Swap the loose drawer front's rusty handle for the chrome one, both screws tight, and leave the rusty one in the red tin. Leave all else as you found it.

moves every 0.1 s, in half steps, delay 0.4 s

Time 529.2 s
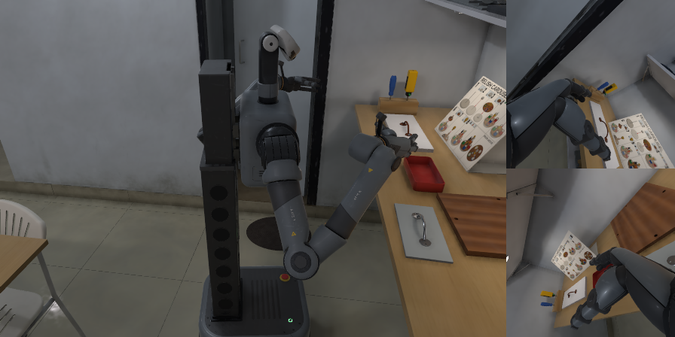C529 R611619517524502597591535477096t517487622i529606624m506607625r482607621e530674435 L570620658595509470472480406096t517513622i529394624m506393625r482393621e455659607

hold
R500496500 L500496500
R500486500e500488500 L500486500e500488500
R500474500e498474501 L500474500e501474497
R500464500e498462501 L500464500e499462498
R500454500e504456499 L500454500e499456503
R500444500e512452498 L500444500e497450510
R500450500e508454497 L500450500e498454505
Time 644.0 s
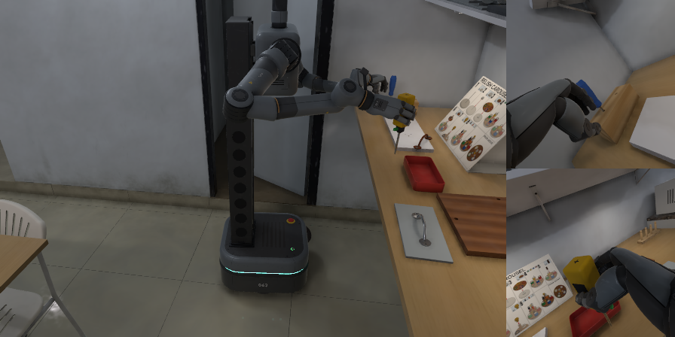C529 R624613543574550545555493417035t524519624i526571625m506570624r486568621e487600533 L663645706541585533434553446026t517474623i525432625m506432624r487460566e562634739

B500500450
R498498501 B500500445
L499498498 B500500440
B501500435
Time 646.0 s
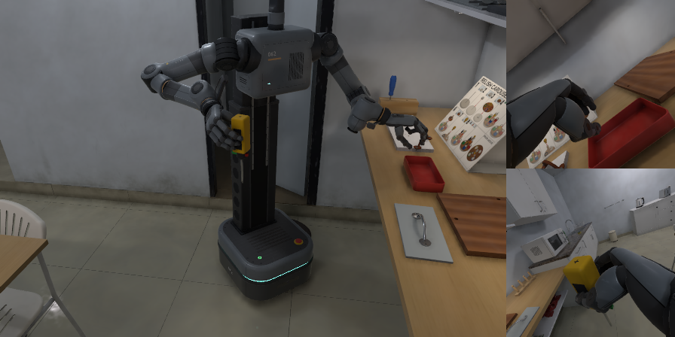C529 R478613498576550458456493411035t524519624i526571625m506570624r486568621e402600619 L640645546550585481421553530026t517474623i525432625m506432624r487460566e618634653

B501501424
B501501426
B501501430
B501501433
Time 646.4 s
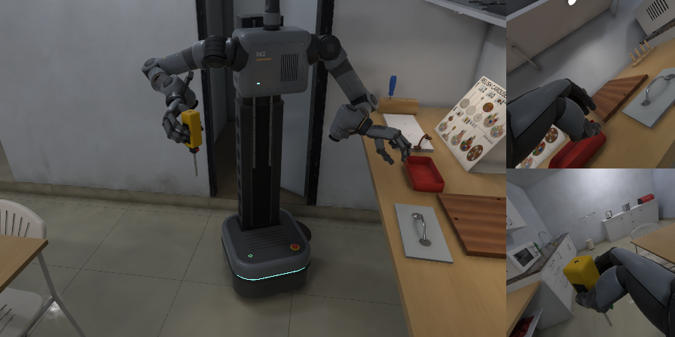C529 R448612510565550443437493422035t524519624i526571625m506570624r486568621e399600641 L615645522544585471429553546026t517474623i525432625m506432624r487460566e617634633

L504500505 B501501438
Rt501530492m500492498r500495498 B500501442
B500501447
B501501452
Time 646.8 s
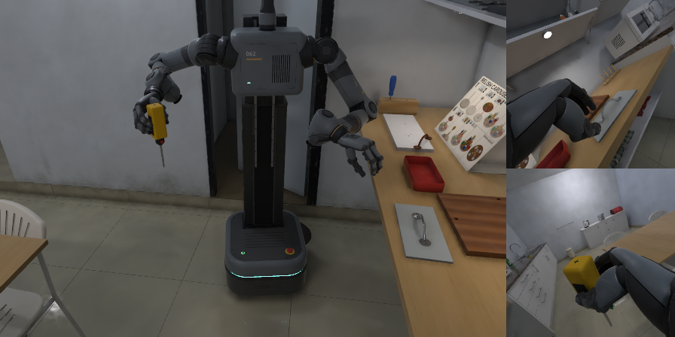C529 R419613528551550430422493438035t524519624i526571625m506570624r486568621e401600667 L585645502537585462441553561026t517474623i525432625m506432624r487460566e612634610

R504498505 B501501457
B501501462
L504502501 B500501467
R501502496 B500501474
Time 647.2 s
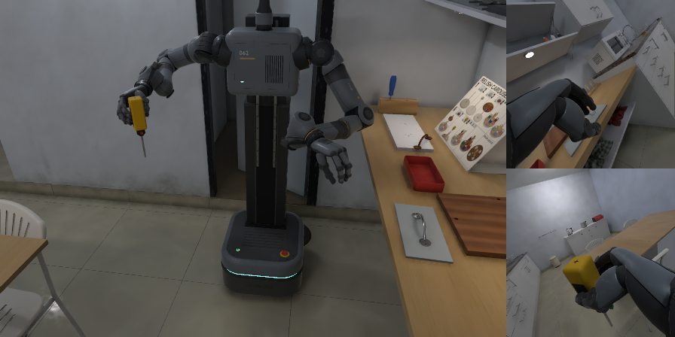C529 R398613548537550422412493454036t523518624i526571625m506570624r486568620e408600691 L557645492529585456453553571026t517474623i525432625m506432624r487460566e602634590

B500501482
L499510485502500499500 B501501487
R502502487 B501501489
hold
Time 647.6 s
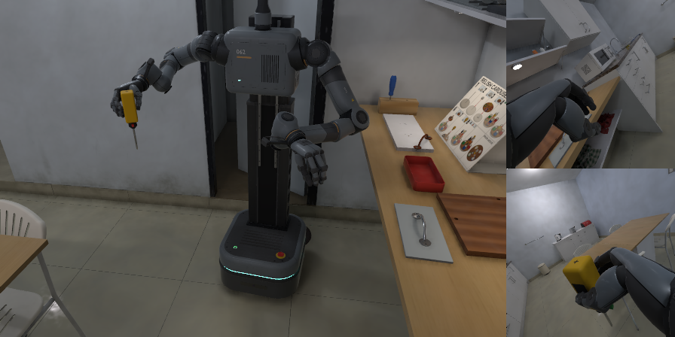C529 R390612562529549418407493463036t523518624i526571625m506570624r486568620e411600698 L542645490524585452461553575026t517474623i525432625m506432624r487460566e596634582

B504501498
B511501500
B520501498
B528500494
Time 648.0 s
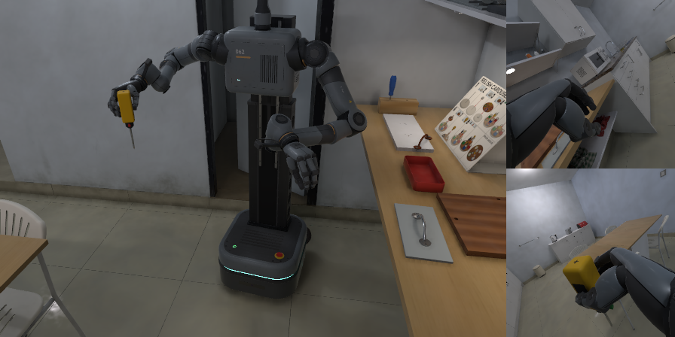C529 R387613563526550418406493466036t523518624i526571625m506570624r486568620e410600700 L537646487523585452463553577026t517474623i525432625m506432624r487460566e592634577

B535500490
B541500489
B547499490
B553499489
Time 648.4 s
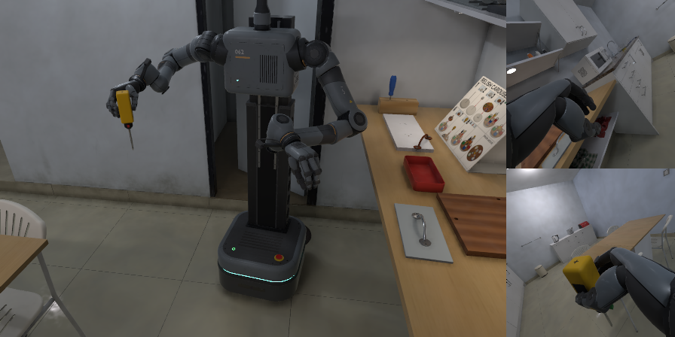C529 R387612557527550418407493464036t523518624i526571625m506570624r486568620e408600695 L538645483524585452462553576026t517474623i525432625m506432624r487460566e592634574

B558498491
B563498492
R499500498 B566498494
Rr500497499 B568498496
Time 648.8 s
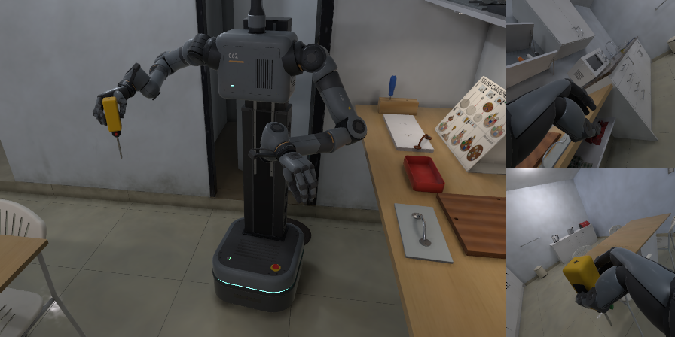C529 R381612540527550418407493465036t523518624i526571625m506570624r486568620e403600678 L531645465523585452462553576026t517474623i525432625m506432624r487460566e587634557

B570498497
B571498498
B571498500
B569498501
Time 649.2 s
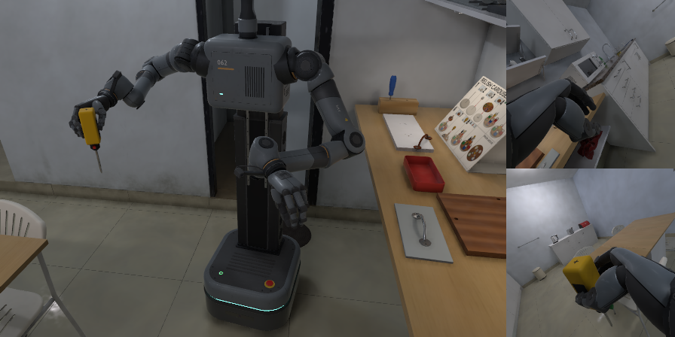C529 R370613510526550417406493466036t523518624i526571625m506570624r486568620e394600647 L520645434523585452463553576026t517474623i525432625m506432624r487460566e575634523

B567498502
B564499503
B561499504
B556499504
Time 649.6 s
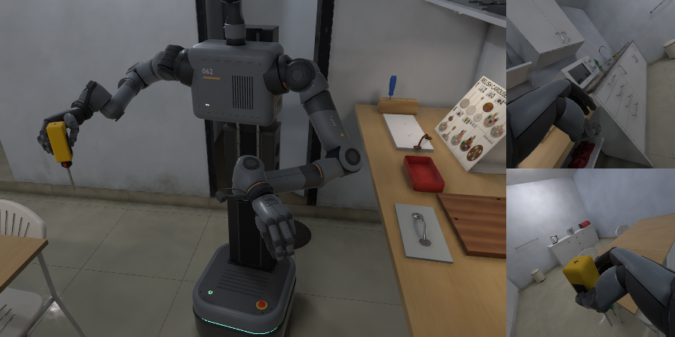C529 R360613482526550417406493467036t523519624i526571625m506570624r486568620e385600618 L509646404523585452464553577026t517474623i525432625m506432624r487460566e565634493

B550499503
B544499503
B538499503
B531499503
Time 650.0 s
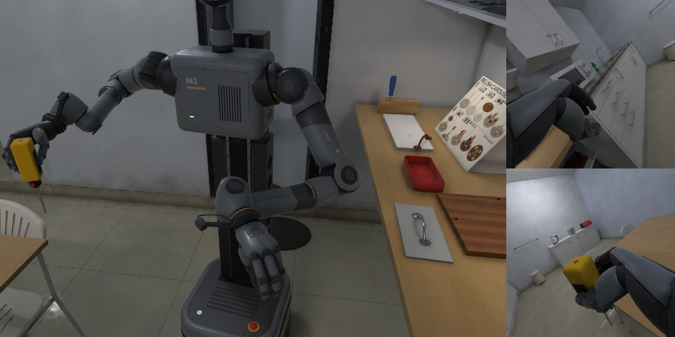C529 R353613459526550417406493467036t523519624i526571625m506570624r486568620e378600598 L502646381523585452464553577026t517474623i525432625m506432624r487460566e559634474

B523499502
B515499502
B507499502
B502499506
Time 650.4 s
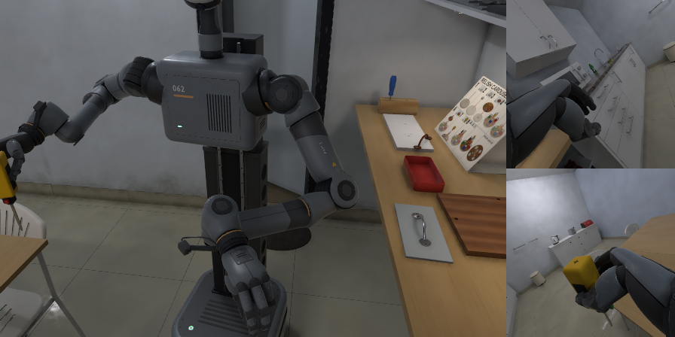C529 R346613440526550417406493466036t523519624i526571625m506570624r486568620e371600576 L496646362523585452464553577026t517474623i525432625m506432624r487460566e551634452

B500499516
B499499530
L504500499 B500499544
R503498497 B500499556
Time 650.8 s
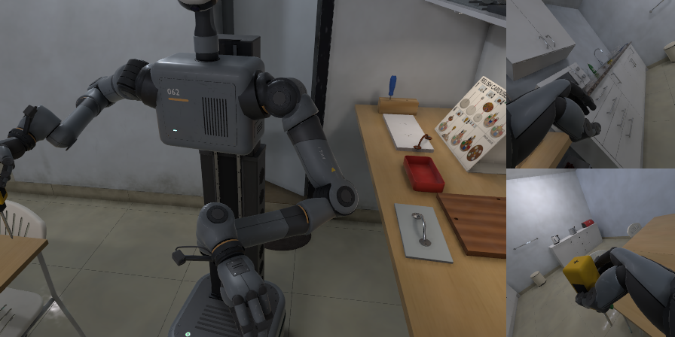C529 R346613435526550418406493466036t523519624i526571625m506570624r486568620e369600572 L495646358523585452463553576026t517474623i525432625m506432624r487460566e551634448

R503498497 L504500501 B500499565
R504498499 B500499571
L503500503 B501499572
B501499572
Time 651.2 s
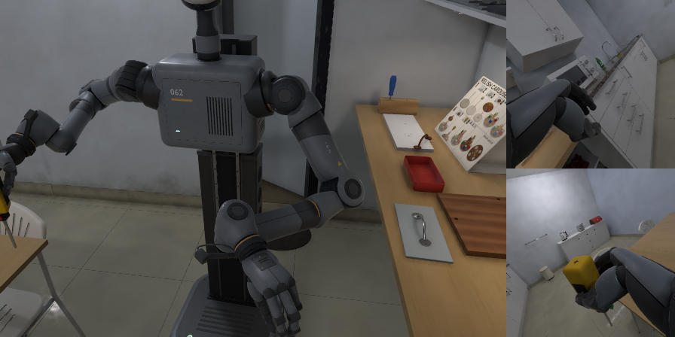C529 R355613423535550420410493456036t523519624i526571625m506570624r486568620e365600563 L512645362528585455456553572026t517474623i525432625m506432624r487460566e556634455

B500499568
B500499560
B501499549
L498498501 B501499536
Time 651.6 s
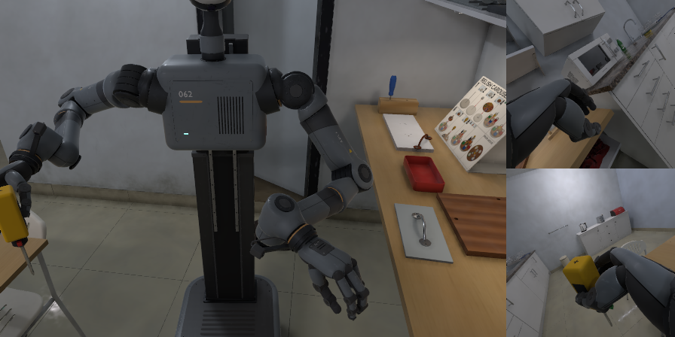C529 R378613400551550430422493438036t523519624i526571625m506570624r486568620e358601540 L544646374537585462441553561026t517474623i525432625m506432624r487460566e568634474

R496498501 B501499523
L497498499
R497498503 L496498499
hold
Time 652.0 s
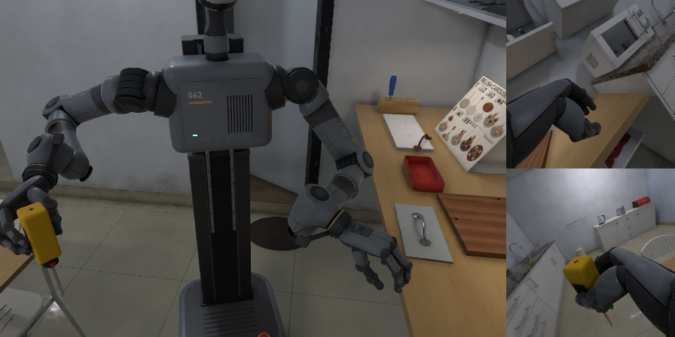C529 R400613386562550439433493426036t523519624i526571625m506570624r486568620e356601518 L568646389543585468432553550026t517474623i525432625m506432624r487460566e574634493

L500500500
hold
hold
hold
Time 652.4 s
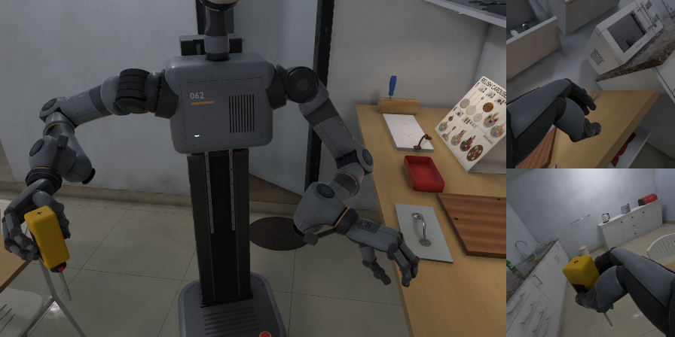C529 R403613384563550441435493424036t523519624i526571625m506570624r486568620e356601514 L571645391544585470430553548026t517474623i525432625m506432624r487460566e575634497

L501500502 B500500500
L506500511500498500500
L514500522500496500500
L528502541500490500500
L539506560500486500500
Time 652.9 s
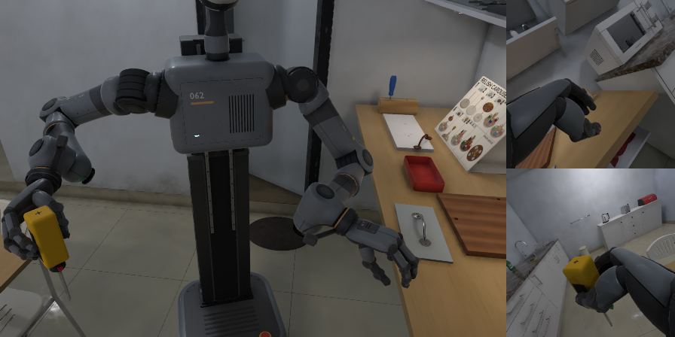C529 R403613384563550441435493424036t523519624i526571625m506570624r486568620e356601514 L571645391544585470430553548026t517474623i525432625m506432624r487460566e575634496

L549506576500484500500
L553506583500482500500e519488570
L554506585500480500500e519484570
L554506585500480500500
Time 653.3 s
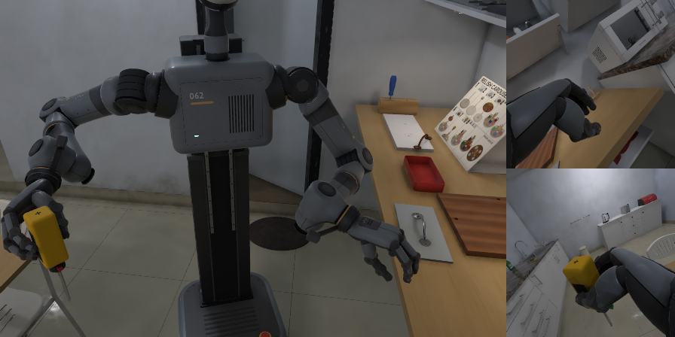C529 R403613384563550441435493424036t523519624i526571625m506570624r486568620e356601514 L574646395545585471429553546026t517474623i525432625m506432624r487460566e576634500

L556506584502482499500
L556506584502482499500
L555506587499480498500
L555506587499480498500e502470571
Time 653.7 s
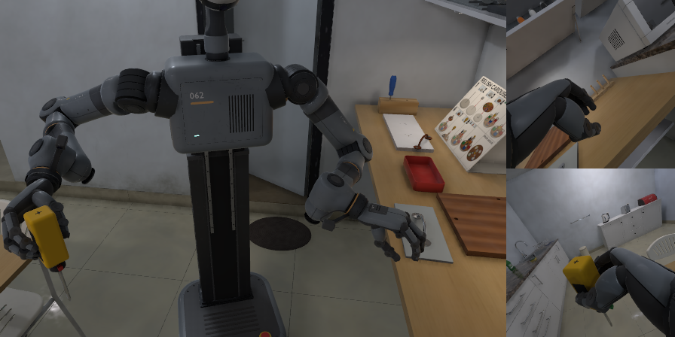C529 R403613384563550441435493424036t523519624i526571625m506570624r486568620e356601514 L585647413547585477423553536026t517474623i525432625m506432624r487460566e579632515

L554508585502480499500e501466568
L556506584502480499500e494466566
L556506584500480500500e488468566
L554508585500482500500
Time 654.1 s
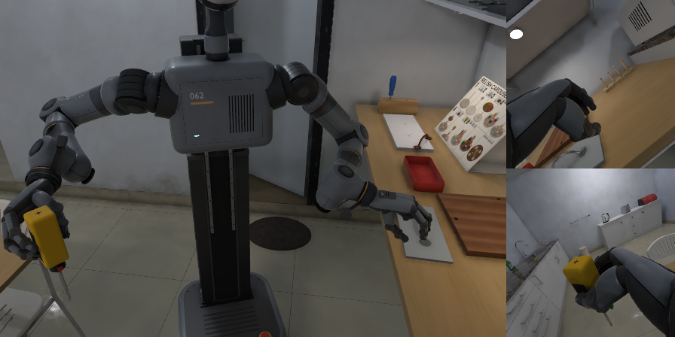C529 R403613384563550441435493424036t523519624i526571625m506570624r486568620e356601514 L599649434551585484419553524026t517474623i525432625m506432624r487460566e580626536

L553508583502482499500
L549510576501482497500
L534528554499488498500e486484531
L520544531500492500500e492496513
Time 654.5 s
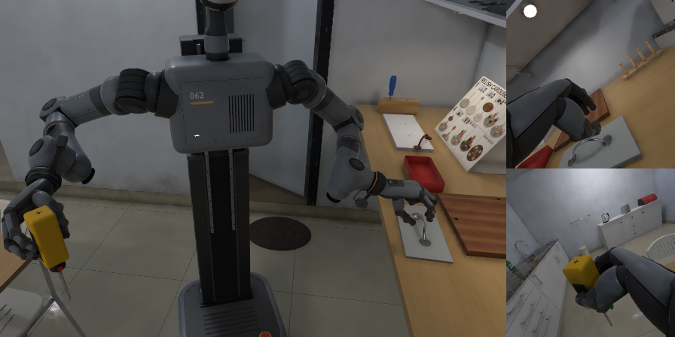C529 R403613384563550441435493424036t523519624i526571625m506570624r486568620e356601514 L611650453552585492416552512026t517474623i525432625m506432624r487460566e578618551

L509542514
L503532501
L500516500
L498504501
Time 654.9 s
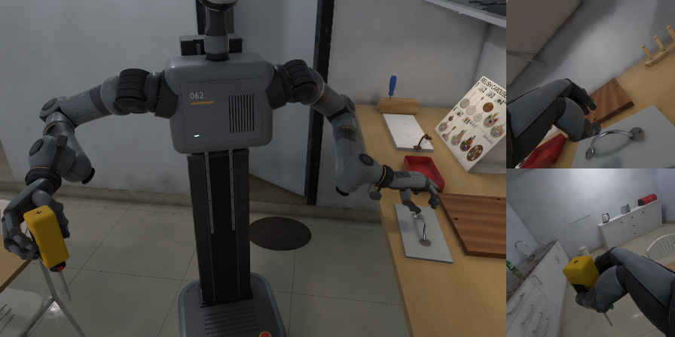C529 R403613384563550441435493424036t523519624i526571625m506570624r486568620e356601514 L619653466553585497415553504026t517474623i525432625m506432624r487460566e575614558

hold
hold
L505512502
L508524504
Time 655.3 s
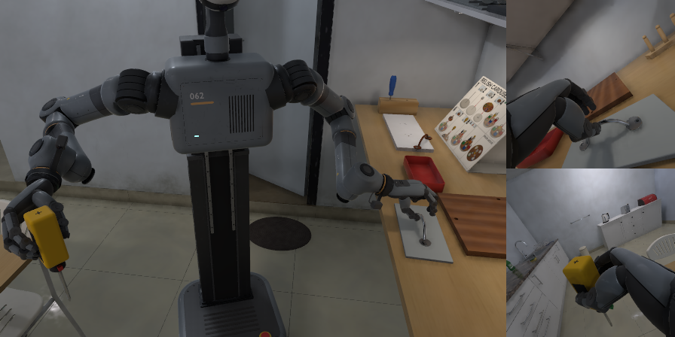C529 R403613384563550441435493424036t523519624i526571625m506570624r486568620e356601514 L620660468553585498415553502026t517474623i525432625m506432624r487460566e574616558

L510532505
L515534505500498500500
L516530503e504504492
L513522500
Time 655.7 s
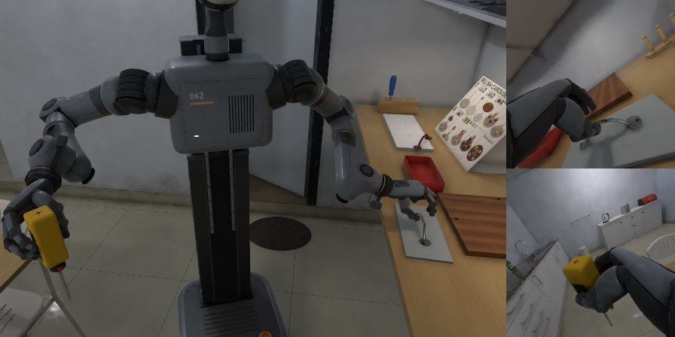C529 R403613384563550441435493424036t523519624i526571625m506570624r486568620e356601514 L620661468553585498415553502026t517474623i525432625m506432624r487460566e574616558

L509512501
hold
Lt500501501
Lt500499501i500504500m500502501
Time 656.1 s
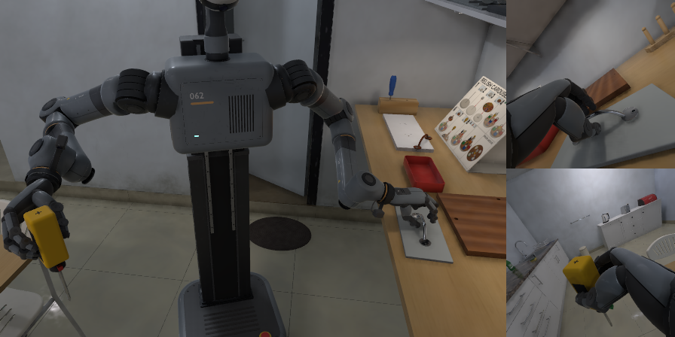C529 R403613384563550441435493424036t523519624i526571625m506570624r486568620e356601514 L624669468553585499415553501026t517474623i525432625m506432624r487460566e574618556

Lt500497500i499506500m500505500
Lt500496500
L503504501t500495500i499506500m500506500
Li499506500m500505500
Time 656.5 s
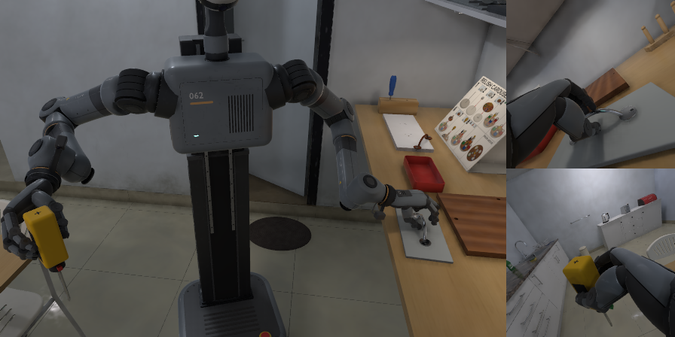C529 R402613384563550441435493424036t523519624i526571625m506570624r486568620e356601514 L624669468553585499415553502025t517473623i525432625m506432624r487460566e574618556

Lt500496500i499506500m500505500
Rm500492497r500498500 Lt500496500i499507500m500506500
Lt500496500i499507500m500505500
Lt500496500m500505500
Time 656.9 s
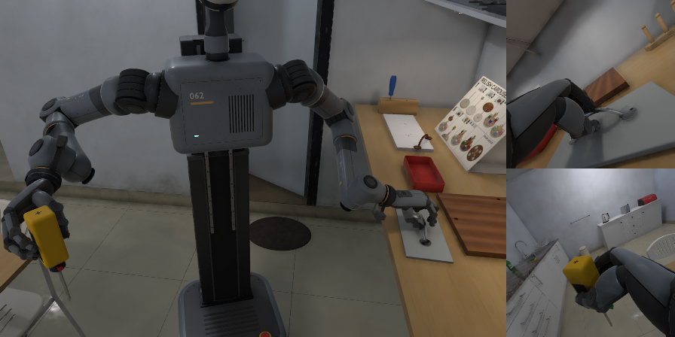C529 R403613384563550441435493424036t523519624i526571625m506570624r486568620e356601514 L624670469553585499415553502012t517468624i525440625m506439625r487460566e574618556

Rt502530491r500496499 Lt500495500i500503499m500505500
Lt500495500
Lt500498499i500502499m500501499
Lt500496498i500504499m500501499r500500499
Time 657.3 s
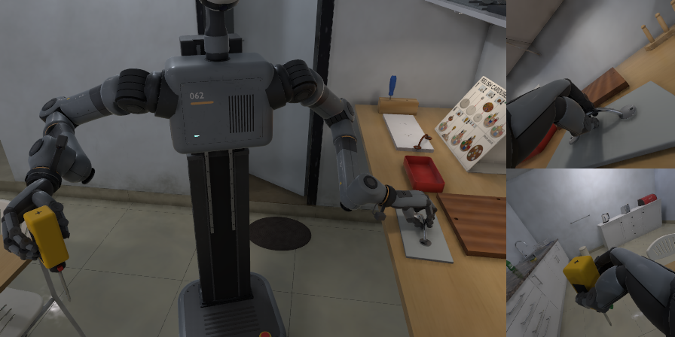C529 R403613384563550441435493424036t523519624i526571625m506570624r485569621e356601514 L624670469553585499415553502002t517464624i524447626m506444625r487460566e574618556

Lt501495498m500501499r500500497
Lt501494498i500504499m500502499
L500498500r500500497
L500492500r500500497
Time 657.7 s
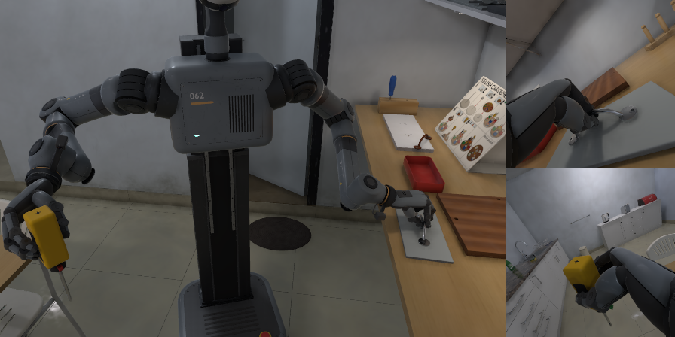C529 R403613384563550441435493424035t524519624i526571625m506570624r486568621e356601514 L624670469553585499415553501000t517462624i524450625m506448624r487460566e574618556

L500482500
L501470502r500499498
L500460500500502500500r500499498
L509444495500506500500e512474510
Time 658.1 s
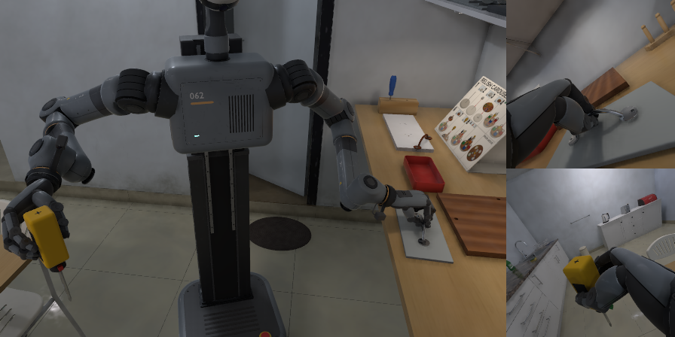C529 R403613384563550441435493424035t524519624i526571625m506570624r486568621e356601514 L624670468553585499415553502000t517462623i524451624m506450623r487460563e574618556

L517428489500510500500e517462513
L530430483500516500500e517458513
L537440478499522498500e516458514
L530458483499518498500e512466510
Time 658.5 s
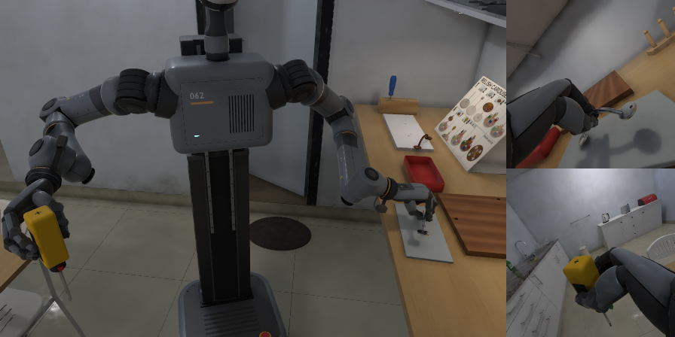C529 R403613384563550441435493424035t524519624i526571625m506570624r486568621e356601514 L624662468553585499415553503000t517462623i524451624m506450623r487459560e574616558

L519474489500512500500
L509486495
hold
hold
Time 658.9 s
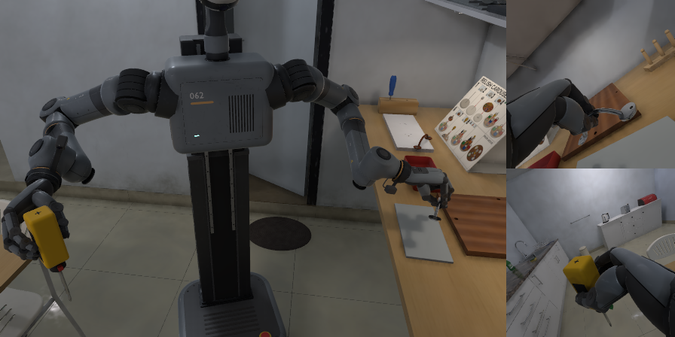C529 R403613384563550441435493424035t524519624i526571625m506570624r486568621e356601514 L631648464553585492416553513000t517462623i524451624m506450623r487459560e578607561

hold
B498500498
B493500494
B485500486
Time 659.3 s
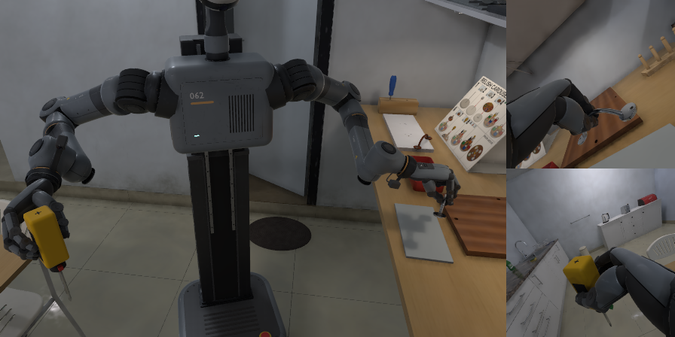C529 R403613384563550441435493424035t524519624i526571625m506570624r486568621e356601514 L633646463552585490417553517000t517462623i524451624m506450623r487459560e579604561

B477501477
L498496505 B469501469
R496496508 L499496503 B462501463
B455502459
